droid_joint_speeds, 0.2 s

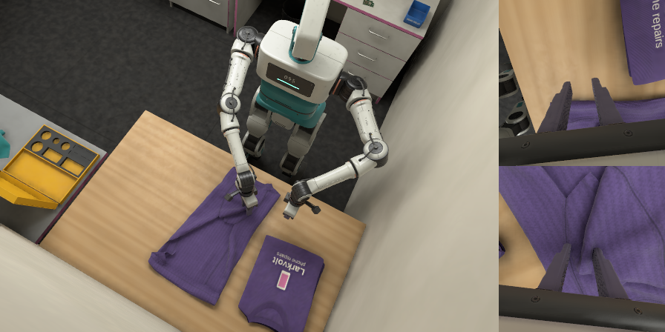R joints 81 -11 -108 36 -80 64 -97, 580 69 830, 8 15 -99, -60 -78 -17, 38. L joints 101 38 -116 83 -79 72 -49, 531 243 910, 0 0 -100, 100 0 0, 34. Torso joints 394. Base. Camera 1095 210 2456, -39 -13 -91, -47 88 8

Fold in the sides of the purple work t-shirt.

[0.13, 0.20, 0.03, 0.38, -0.01, -0.06, 0.16, 0.68, 0.00, 0.00, 0.00, 0.00, 0.00, 0.00, 0.01, 0.73, 0.000, 0.000, 0.000, 0.00]
